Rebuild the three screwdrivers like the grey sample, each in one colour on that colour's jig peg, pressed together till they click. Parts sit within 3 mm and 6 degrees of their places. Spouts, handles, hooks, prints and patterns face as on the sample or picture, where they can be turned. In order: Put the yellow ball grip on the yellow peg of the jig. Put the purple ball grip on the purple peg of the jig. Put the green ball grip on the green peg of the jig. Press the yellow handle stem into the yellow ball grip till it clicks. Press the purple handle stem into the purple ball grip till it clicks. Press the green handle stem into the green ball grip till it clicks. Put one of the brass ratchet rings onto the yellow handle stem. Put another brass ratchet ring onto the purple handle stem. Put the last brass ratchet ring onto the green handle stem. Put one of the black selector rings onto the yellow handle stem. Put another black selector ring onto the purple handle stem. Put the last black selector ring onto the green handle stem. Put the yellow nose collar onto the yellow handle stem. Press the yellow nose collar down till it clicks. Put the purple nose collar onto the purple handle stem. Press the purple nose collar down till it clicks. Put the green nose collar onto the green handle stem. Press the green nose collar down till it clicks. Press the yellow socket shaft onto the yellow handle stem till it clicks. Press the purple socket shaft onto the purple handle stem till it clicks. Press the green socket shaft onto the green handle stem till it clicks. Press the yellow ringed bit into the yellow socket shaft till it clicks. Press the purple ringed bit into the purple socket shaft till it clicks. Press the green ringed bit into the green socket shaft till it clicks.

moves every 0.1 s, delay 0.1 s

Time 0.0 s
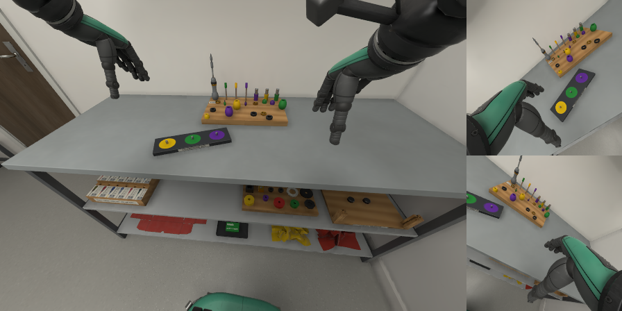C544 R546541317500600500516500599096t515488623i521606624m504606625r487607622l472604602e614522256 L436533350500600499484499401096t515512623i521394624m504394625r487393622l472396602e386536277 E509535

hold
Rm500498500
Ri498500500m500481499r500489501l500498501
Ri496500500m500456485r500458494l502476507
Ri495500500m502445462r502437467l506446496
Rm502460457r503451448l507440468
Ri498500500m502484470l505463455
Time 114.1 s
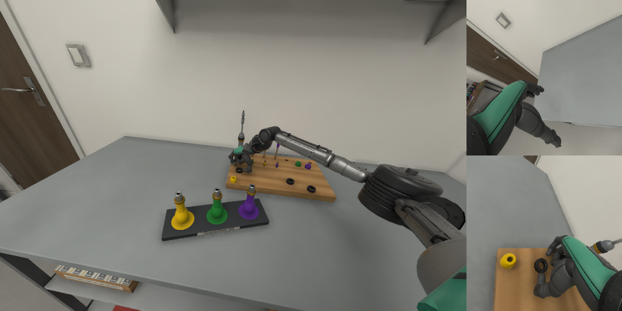C531 R513600387500600500427500568026t516518607i516575608m507544574r490540566l478540559e585552306 L384537301500600499534499406096t515512623i521394624m504394625r487393622l472396602e376541214 E480523

R500505500
R500505500
R500505500
R500506500
R500505500
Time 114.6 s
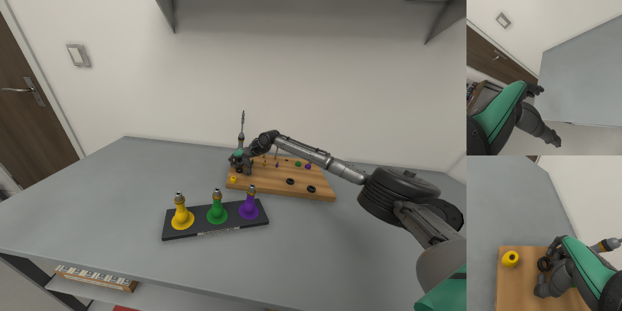C531 R513603387500600500427500568026t516518607i516575608m507544574r490540566l478540559e584553306 L384537301500600499534499406096t515512623i521394624m504394625r487393622l472396602e376541214 E480523

R500499500
Ri500501500
R500500500
hold
hold
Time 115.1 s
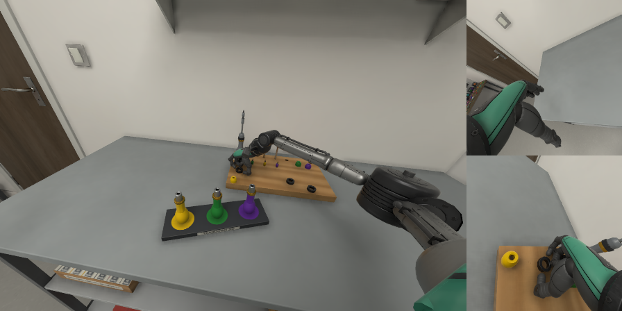C531 R513603387500600500427500568026t516519607i516575607m507544574r490540566l478540559e584553306 L384537301500600499534499406096t515512623i521394624m504394625r487393622l472396602e376541213 E480523

hold
Rt501503500i500497500
R501501499t501505500i500495501
hold
Ri500495500
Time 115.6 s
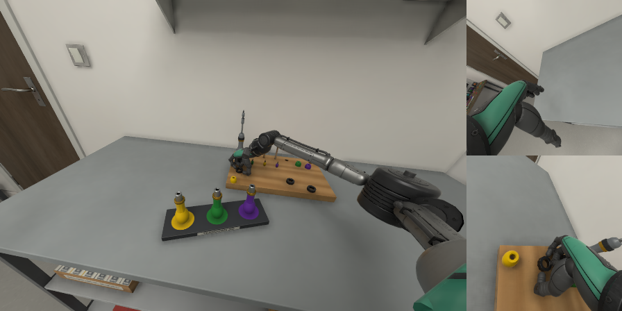C531 R513603386499600500427499568020t517523607i517572608m507544574r490540566l478540559e585553306 L384537301500600499534499406096t515512623i521394624m504394625r487393622l472396602e376541214 E480523

R500501500i501495500
Ri501495500
Rt500499500i500499500
R500500500t500501499i500499499m500500499
R501497500t500504498i500497498m500500497r500500497l500500498
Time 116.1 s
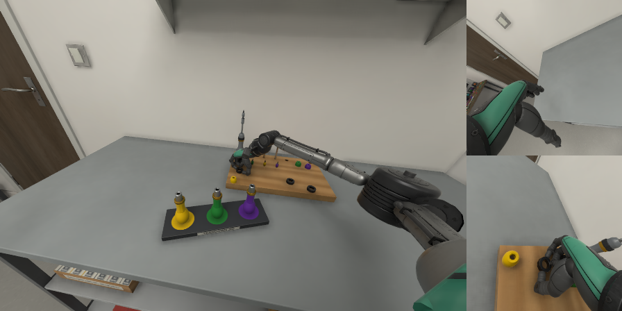C531 R513603386500600500427500568018t517523606i517568607m507544574r490540566l478540559e585553306 L384537301500600499534499406096t515512623i521394624m504394625r487393622l472396602e376541214 E480523

R500491499t501506498i501495498l501500497
R497483495t500505499m500500497r500500497
R492477490500499500500t500505499i501494498m500500497r500500497l501501498
R485474481500498500500m500500497r500500497l500500498
R479474472500497500500i501493498m500500497r500500497l500500498
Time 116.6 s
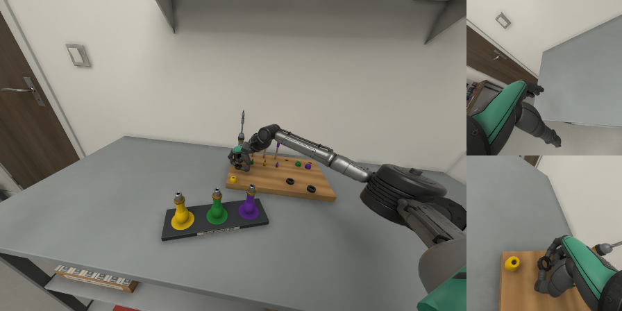C531 R510594382500600500426500567016t517525606i517568607m507544569r490540561l479540555e586551306 L384537301500600499534499406096t515512623i521394624m504394625r487393622l472396602e376541214 E480523

R475475464500496499500m500500497r500500497l500500498
R472476461500495500500
R470478459499495500500t500505498m500500497r500501498l500501498e499491502
R469479459499495500500
R469481458499494500500
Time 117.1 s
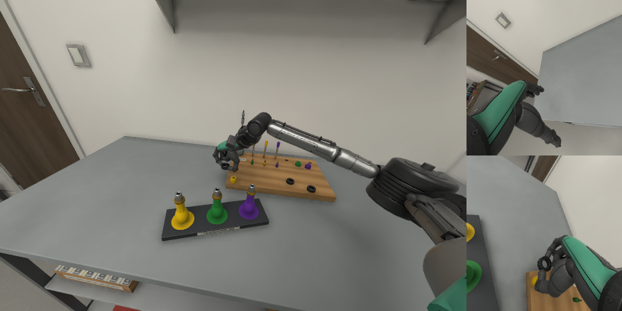C531 R497583364500600500421500562016t517525606i517568607m507544565r491540558l479541552e587548306 L384537301500600499534499406096t515512623i521394624m504394625r487393622l472396602e376541214 E480523

R469483458500494500500m500501498r499501499l500501499
R469484457500495500500
R469485457499495500500
R469487457499495500500r500502499e482494508
R469490458499496500500e481493508
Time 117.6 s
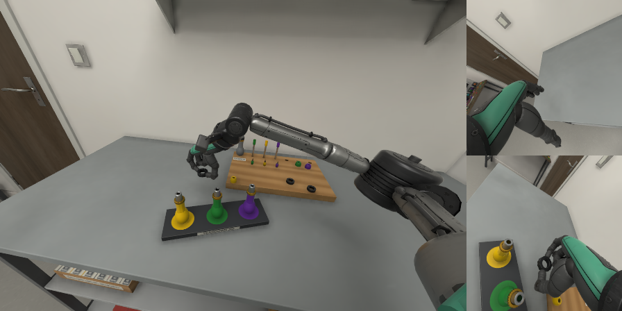C531 R480574341500600500416500554016t517525606i517568607m507545563r490541557l478542551e582545308 L384537301500600499534499406096t515512623i521394624m504394625r487393622l472396602e376541214 E480523

R473495463500497500500
R478500471
R487505481499499500500
R494507491
R498505497
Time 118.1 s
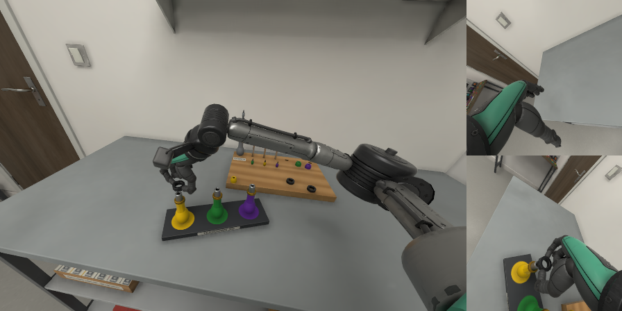C531 R469574326501600500414501551016t517525606i517568607m507545563r490543556l478542551e573544312 L384537301500600499534499406096t515512623i521394624m504394625r487393622l472396602e376541214 E480523

hold
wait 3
R500501500
R500502500501500501500
R500503500
R500504500
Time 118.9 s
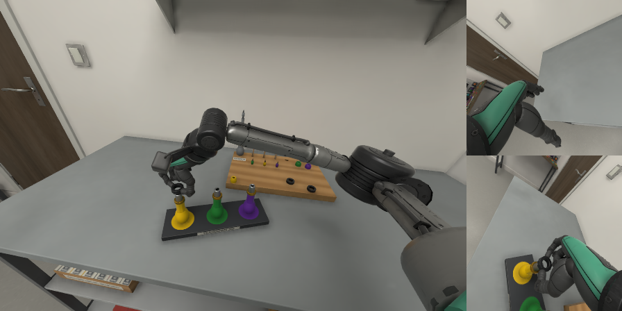C531 R468575326500600500414499550016t517525606i517568607m507545563r490543556l478542551e573545312 L384537301500600499534499406096t515512623i521394624m504394625r487393622l472396602e376541214 E480523

R500505499
R500505499
R500505500
R500505500
R500505500
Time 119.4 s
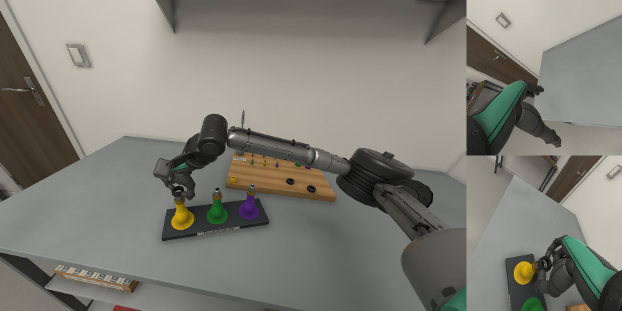C531 R468578326500600500414499551016t517525606i517568607m507545563r490543556l478542551e573546311 L384537301500600499534499406096t515512623i521394624m504394625r487393622l472396602e376541214 E480523

R500505500
R500505500
R501505500
R501505499
R500505499
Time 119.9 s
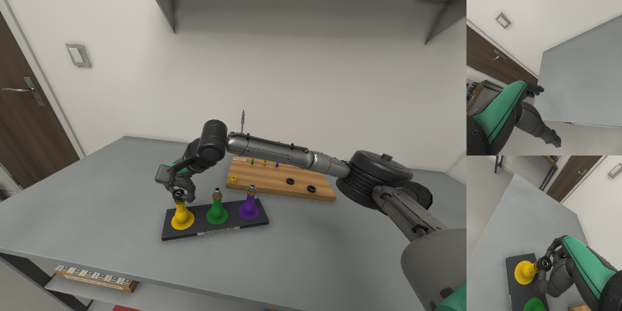C531 R468581326500600500414499551016t517525606i517568607m507545563r490543556l478542551e573547311 L384537301500600499534499406096t515512623i521394624m504394625r487393622l472396602e376541214 E480523

R500504500
R500504500
R500503500
hold
R500500500
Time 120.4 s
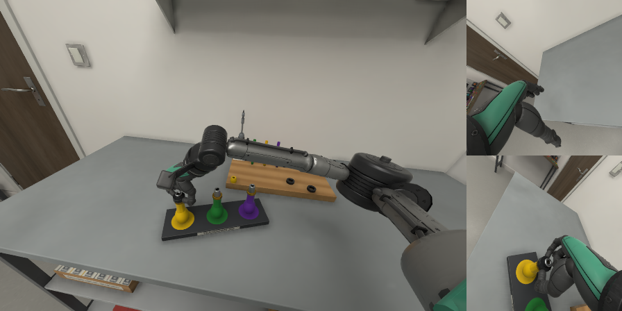C531 R468583326500600500414499551016t517525606i517568607m507545563r490543556l478542551e574549311 L384537301500600499534499406096t515512623i521394624m504394625r487393622l472396602e376541214 E480523

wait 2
Rt500502499i500496499
Rt500500501i500499500
Rt500499500i500501500
Rt500498500i500502500
Rt500497500i500502500
Rt500497500i500503500
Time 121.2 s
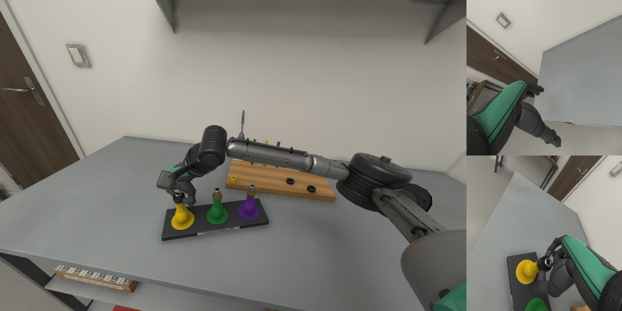C531 R468583326500600500414499551019t517523607i517570608m507545563r490543556l478542551e574549311 L384537301500600499534499406096t515512623i521394624m504394625r487393622l472396602e376541214 E480523

Rt499495500i499505500m500499504r500499504l500498502
Rm500499506l500499502
Rt499498500m500500506r500498507l501498505
Rm500500506r500500504l500500504
R500497500m500500505r500501503l500499502
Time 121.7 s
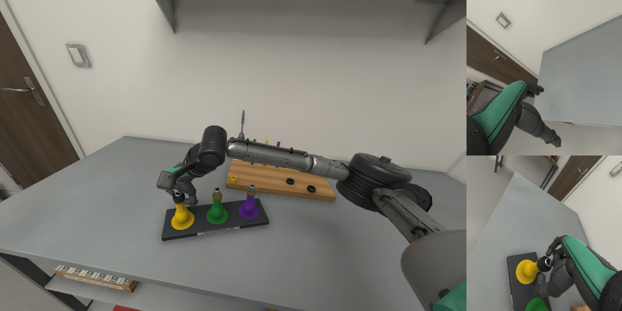C531 R468583326500600500414499551026t516518607i516575608m507544569r490541562l478540555e574549311 L384537301500600499534499406096t515512623i521394624m504394625r487393622l472396602e376541214 E480523

R500494500m499500503r500500502l500500502
R502489501m499500503
R504482504500501500500
R512481511500502500500r500499501l501500502
R523485520500503500500
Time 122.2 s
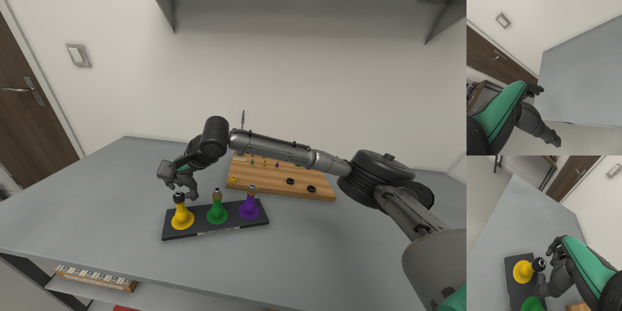C531 R469577327499600500414499551026t516518607i516575608m506544574r490541565l478540558e574547311 L384537301500600499534499406096t515512623i521394624m504394625r487393622l472396602e376541214 E480523

R533492526500504500500r500499501e526493491
R541498529500505500500
R544502529500506500500
R546505527500506499500
R546507526500506499500
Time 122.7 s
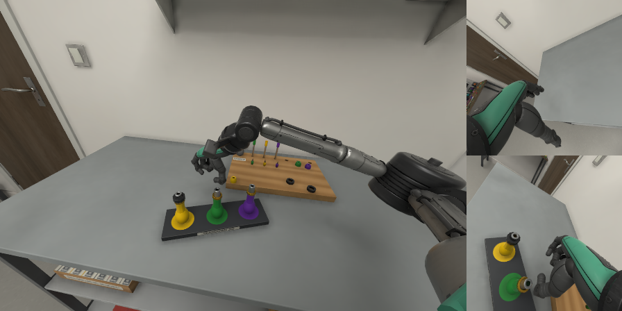C531 R489575341499600501419499559026t516518607i516575608m506544574r490540566l479540559e587545306 L384537301500600499534499406096t515512623i521394624m504394625r487393622l472396602e376541214 E480523

R546509525500507500500
R546509525500507500500
R547510523500507500500
R547511523500508500500
R547512522500508499500e520494481
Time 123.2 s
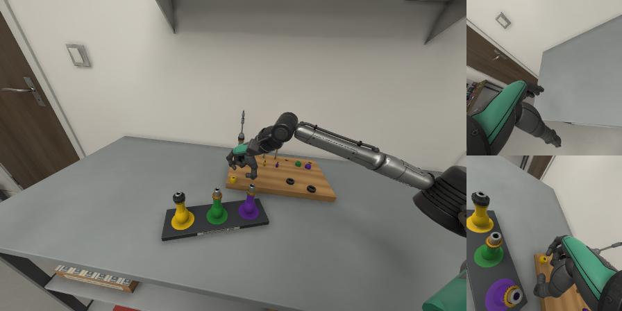C531 R516581355499600501428499569026t516518607i516575608m506544574r490540566l479540559e604545293 L384537301500600499534499406096t515512623i521394624m504394625r487393622l472396602e376541214 E480523

R548512521500507499500
R548512520500507500500
R548514519500507500500
R548514518500506500500
R548515516500505500500
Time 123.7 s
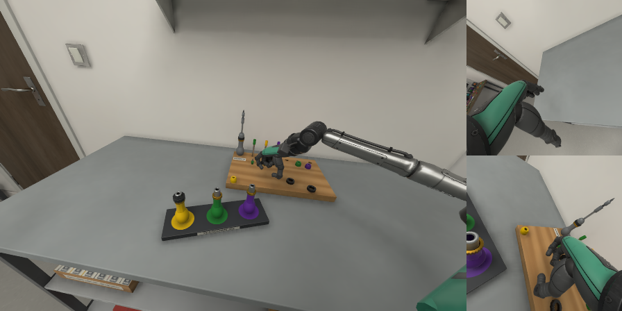C531 R539587365500600500437500577026t516518607i516575608m506544574r490540566l479540559e611543285 L384537301500600499534499406096t515512623i521394624m504394625r487393622l472396602e376541214 E480523

R548515514500505500500
R544515511500504499500
R536514508500503499500
R526513504
R515511501
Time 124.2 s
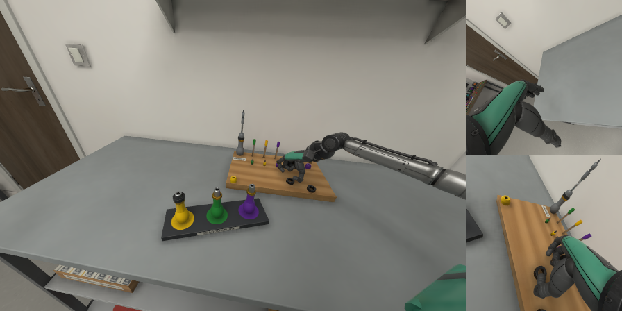C531 R562595371500600500442500582026t516518607i516575608m506544574r490540566l479540559e616542278 L384537301500600499534499406096t515512623i521394624m504394625r487393622l472396602e376541214 E480523

R507507500
hold
hold
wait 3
R499501500
R499502499
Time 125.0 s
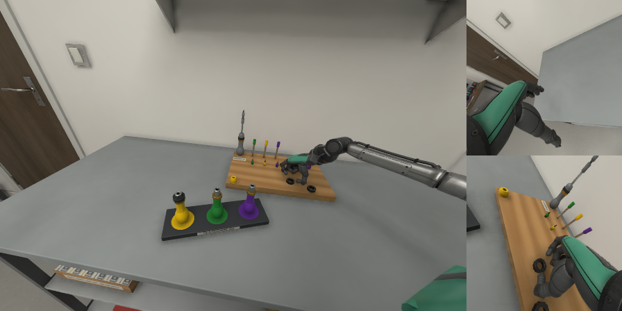C531 R564598371500600500442500582026t516518607i516575608m506544574r490540566l479540559e617542277 L384537301500600499534499406096t515512623i521394624m504394625r487393622l472396602e376541214 E480523

R499504499
R500505499
R500506500
R500505500
R500505500
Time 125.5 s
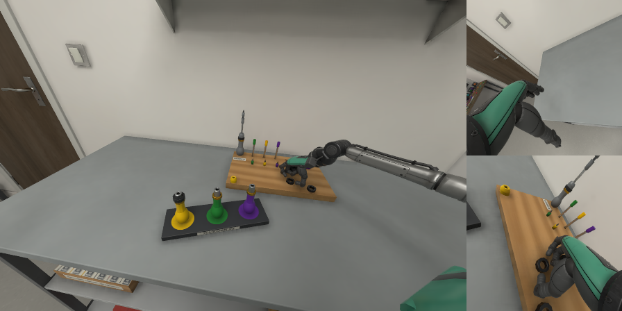C531 R564601370500600500442500582026t516518607i516575608m506544574r490540566l479540559e617542278 L384537301500600499534499406096t515512623i521394624m504394625r487393622l472396602e376541214 E480523

R500505500
R500506500
R500506500
R500505500
R500500500
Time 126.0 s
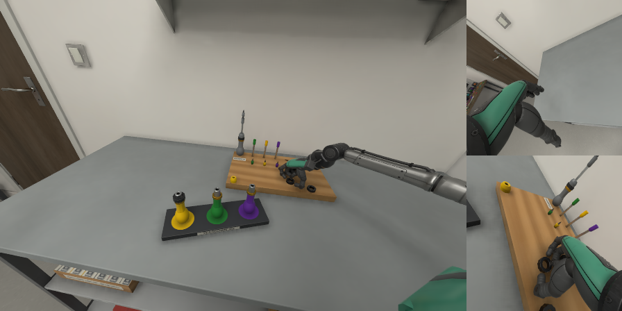C531 R564603371500600500442500582026t516519606i516574607m506544574r490540566l479540559e616543278 L384537301500600499534499406096t515512623i521394624m504394625r487393622l472396602e376541214 E480523

Ri500501501
R500500500
hold
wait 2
R501501500t501503500i500498500
Rt501505500i501495500
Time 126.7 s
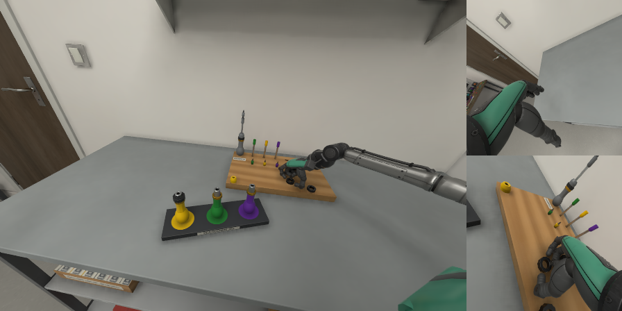C531 R564602371500600500442500582026t516519607i516575608m506544574r490540566l479540559e616543278 L384537301500600499534499406096t515512623i521394624m504394625r487393622l472396602e376541214 E480523

hold
R501501499i500495500
Ri500495501
Rt500502500
Rt500499500i500499500
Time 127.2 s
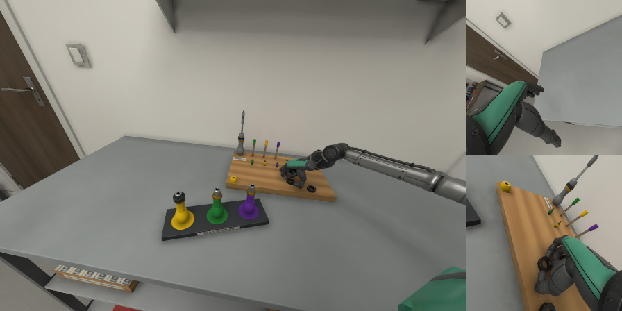C531 R564603371500600500442500582018t517523607i517568608m506544574r490540566l479540559e617542278 L384537301500600499534499406096t515512623i521394624m504394625r487393622l472396602e376541214 E480523

Rt500502499i500498499m500500499r500500499l500500499
R500498500t500504498i501496498m501500497r500500497l500500497
R499494499t500505498i501495498
R495489496t501506498i501493498m500500497r500500497l501500497
R489487491m500500497r500500497
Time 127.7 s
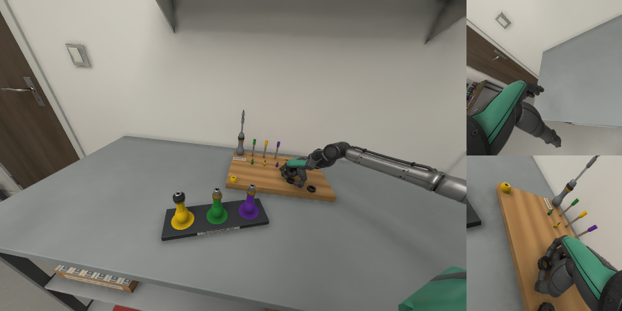C531 R564600370500600500442500582016t517525606i517568607m506544571r490540563l479540556e617542277 L384537301500600499534499406096t515512623i521394624m504394625r487393622l472396602e376541213 E480523

R482484486500501500500m500500497l501501498
R476481481m500500497r500500497l500500498
R471476477m500500497l500500498
R466474474m500500497r500501497l500500498
R464473472
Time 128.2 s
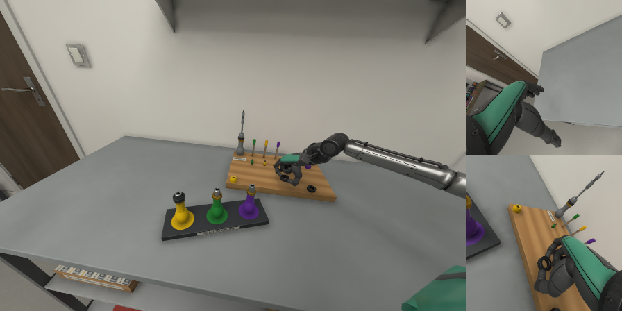C531 R552591361501600500443500582016t518525606i517568607m506544567r491540559l479540553e618540275 L384537301500600499534499406096t515512623i521394624m504394625r487393622l472396602e376541214 E480523

R464473472m500500497l500501498
R463474472500501501500r499501499
R463476472
R464477472
R464480472499500500500t499505499m500501499r500501499l500501499
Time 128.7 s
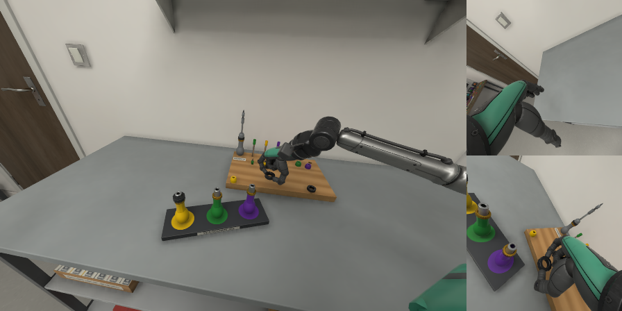C531 R531576345500600501444499583016t518525606i517568607m506544563r490541557l478541551e616540279 L384537301500600499534499406096t515512623i521394624m504394625r487393622l472396602e376541214 E480523

R469487476
R475494481
R484501488
R493505494
R498505498
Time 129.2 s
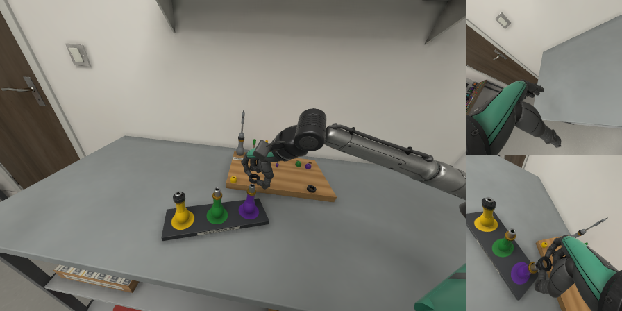C531 R520574336500600500444500583016t517525607i517568608m506545562r490542556l478542550e612542285 L384537301500600499534499406096t515512623i521394624m504394625r487393622l472396602e376541214 E480523

hold
hold
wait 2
R500501499
R500502499
R499503500
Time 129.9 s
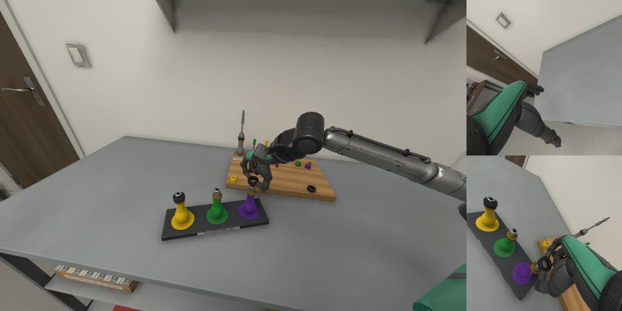C531 R519575336500600500444500583016t517525607i517568608m506545562r490542556l478542550e611542285 L384537301500600499534499406096t515512623i521394624m504394625r487393622l472396602e376541214 E480523

R499504500
R500505500
R501505499
R500505499
R500505500
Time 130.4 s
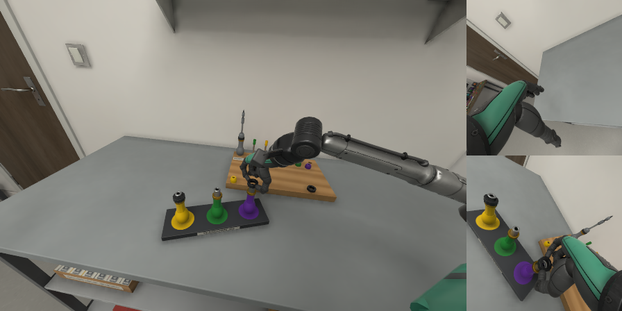C531 R519577336500600500444500583016t517525607i517568608m506545562r490542556l478542550e612543285 L384537301500600499534499406096t515512623i521394624m504394625r487393622l472396602e376541214 E480523

R500505500
R500505500
R500505500
R500505500
R500504500
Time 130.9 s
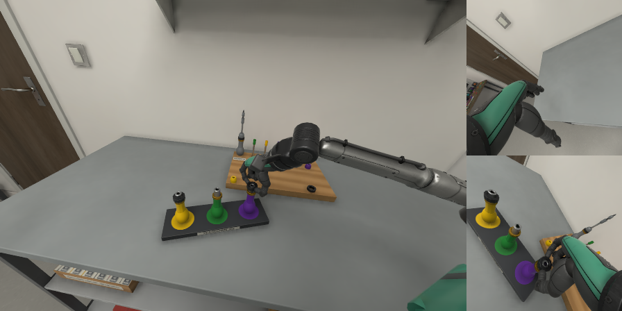C531 R519580336500600500444500583016t517525607i517568608m506545562r490542556l478542550e612543285 L384537301500600499534499406096t515512623i521394624m504394625r487393622l472396602e376541214 E480523

R500504500
R500505500
R500505499
R500504499
hold
